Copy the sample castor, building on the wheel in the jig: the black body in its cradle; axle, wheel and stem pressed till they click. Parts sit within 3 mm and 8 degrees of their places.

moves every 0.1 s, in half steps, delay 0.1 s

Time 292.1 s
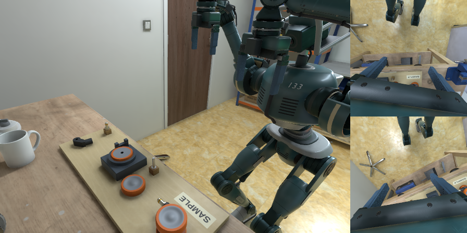C528 R526534447500600500546500411110e555505512 L554546382501600500546499411110e624508360

hold
B504499501
B513498505
B526497509
B539495513
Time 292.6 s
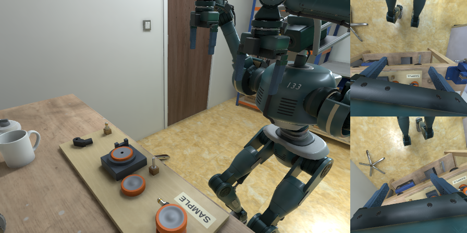C528 R521534444499600500547500412110e549504509 L550546379500600500547499412110e620508358

B550494517
B557493519
B561492520
B562492521
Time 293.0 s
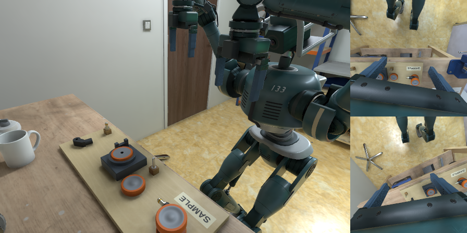C528 R502534432499600500551500414110e531505500 L535546368500600500551500414110e608508352

B560493521
B555494519
B546494516
B536495512
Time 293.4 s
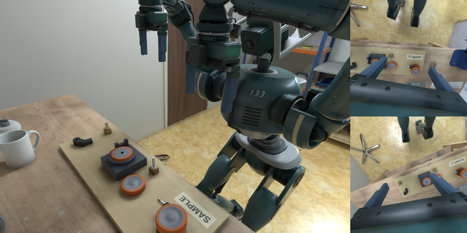C528 R480535415500600500556500417110e504505484 L516546353501600500556500417110e590508341

B524497508
B511499504
hold
hold
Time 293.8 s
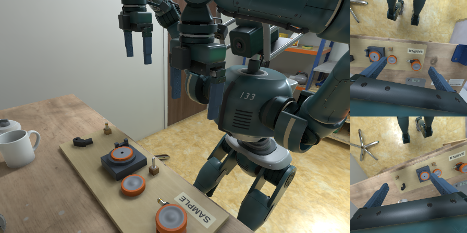C528 R472535408500600500558500419110e492505477 L510546348501600500558500419110e582508336

hold
hold
hold
hold
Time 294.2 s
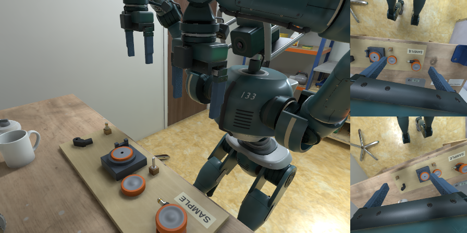C528 R473534409500600500558500419110e493505477 L510546348501600500558499419110e583508336

R503508494500514500460e494504497 L508500495
R503520484500530500460e484508495 L517500487
R508534473500552500460e473514488 L532500475
R511544465500570500460e475514482 L547500466e543516466
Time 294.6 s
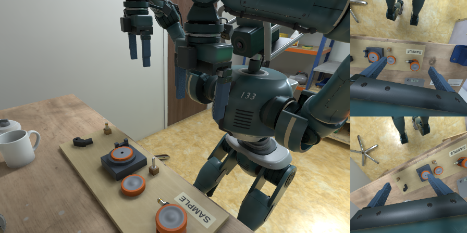C528 R473537407499600500545500411093e491505477 L513546347501600500558499419110e584508335

R511550461500580500460e482512476 L562500455e554528455
R512552457500582500460e488506473 L571500450
R512552457500582500460e488506471 L566500454
R512552459500582500464e488508471 L555500463
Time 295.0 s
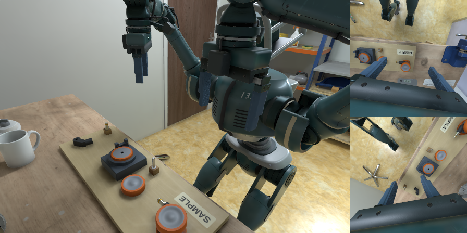C528 R476548398500600501487501401057e487508472 L526546337500600500558500419110e596512327

R512552459498584500500e492508471 L539500471
R514552459498584500500e491510469 L524500482
R512552459500582500500e497506466 L511500493
R512552459500582500500e499506462
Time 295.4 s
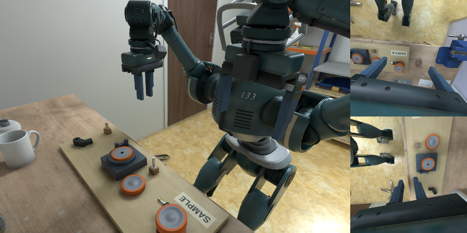C528 R479561388500600500427500432026e485510463 L534546332501600500558500419110e604516324

R512552459500584500500e501506462
R512552459500584500500e509500461
R512552459500582500500e505504460
R514550459498582500500e506508458
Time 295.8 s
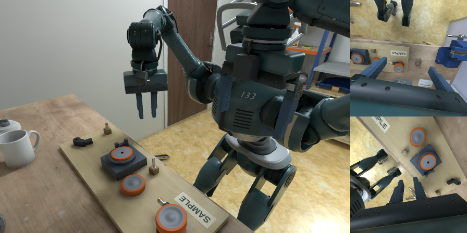C528 R481571380500600501402500480026e486510456 L534546332501600500558499419110e604516324

R512552459498584500500e508510457
R512552459500584500500e506514454
R511550461500582500500e510512453
R509548463500576502500e504516458
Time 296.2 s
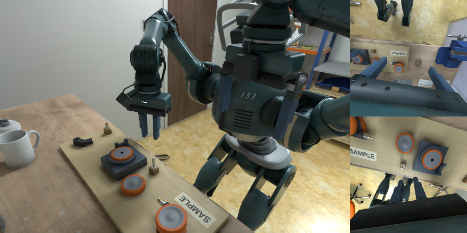C528 R484582371500600500409500541026e487513446 L534546332501600500558499419110e604516324

R509536471500560502500e501516466
R506524480500540500500e504510478
R503512490500520500500e507502489
hold
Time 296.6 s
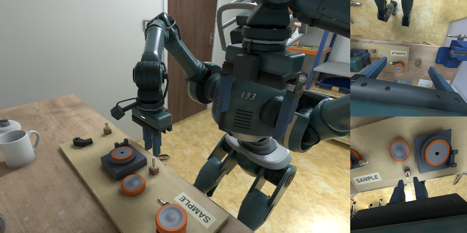C528 R486589366500600500431500573026e488515438 L534546332501600500558499419110e604516324

hold
hold
hold
R502512500
R502526500
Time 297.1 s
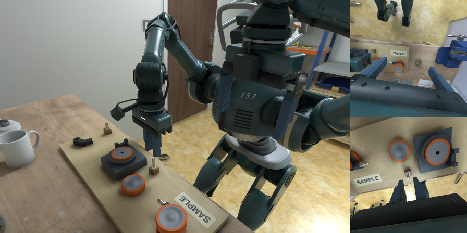C528 R486590365500600500432500573026e488516438 L534546332501600500558499419110e604516324

R502542500
R500550498e476524494
R500546500e474524494
R500534500e486514497
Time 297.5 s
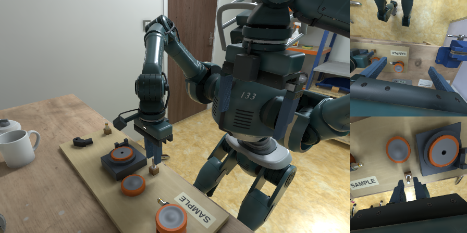C528 R486598365500600500432499573026e486518436 L534546332501600500558499419110e604516324

R502516500e496506498
hold
R500500500
hold
